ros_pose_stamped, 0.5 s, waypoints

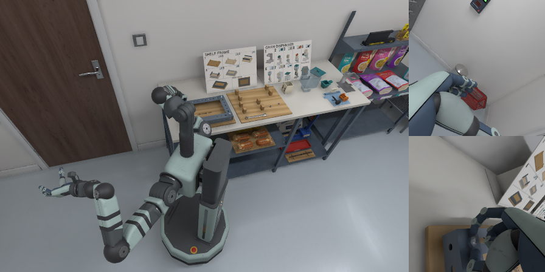R 340 -503 883, 0 0 -100, -16 -99 0, 6, tips 6 25 90, 24 49 92, 6 38 58, -8 35 53. L 463 396 1181, 93 -38 -5, -34 -88 34, 81, tips 13 10 103, 18 -89 104, 3 -89 105, -11 -90 102. Base. Camera -263 628 2081, 22 -60 -77, -92 -39 4
right_pose: {position: {x: 0.3404, y: -0.5027, z: 0.8832}, orientation: {x: -0.997, y: 0.081, z: 0.002, w: 0.002}}
right_gripper: {position: 0.0055}
right_thumb: {thumb_x: 0.0056, thumb_y: 0.0254, thumb_z: 0.0900}
right_index: {index_x: 0.0237, index_y: 0.0495, index_z: 0.0918}
right_middle: {middle_x: 0.0057, middle_y: 0.0376, middle_z: 0.0582}
right_ring: {ring_x: -0.0084, ring_y: 0.0346, ring_z: 0.0529}
left_pose: {position: {x: 0.4628, y: 0.3962, z: 1.1815}, orientation: {x: 0.723, y: -0.016, z: 0.645, w: 0.247}}
left_gripper: {position: 0.0806}
left_thumb: {thumb_x: 0.0126, thumb_y: 0.0103, thumb_z: 0.1033}
left_index: {index_x: 0.0177, index_y: -0.0890, index_z: 0.1043}
left_middle: {middle_x: 0.0034, middle_y: -0.0895, middle_z: 0.1053}
left_ring: {ring_x: -0.0106, ring_y: -0.0901, ring_z: 0.1021}
base: {forward: 0.0000, left: 0.0000, turn_left: 0.000}

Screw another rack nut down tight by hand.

right_pose: {position: {x: 0.3403, y: -0.5026, z: 0.8832}, orientation: {x: -0.997, y: 0.082, z: 0.002, w: 0.002}}
right_gripper: {position: 0.0003}
right_thumb: {thumb_x: 0.0121, thumb_y: 0.0328, thumb_z: 0.0885}
right_index: {index_x: 0.0183, index_y: 0.0412, index_z: 0.0883}
right_middle: {middle_x: 0.0057, middle_y: 0.0375, middle_z: 0.0575}
right_ring: {ring_x: -0.0084, ring_y: 0.0346, ring_z: 0.0525}
left_pose: {position: {x: 0.4629, y: 0.3962, z: 1.1814}, orientation: {x: 0.723, y: -0.017, z: 0.645, w: 0.246}}
base: {forward: 0.0001, left: 0.0002, turn_left: 0.000}
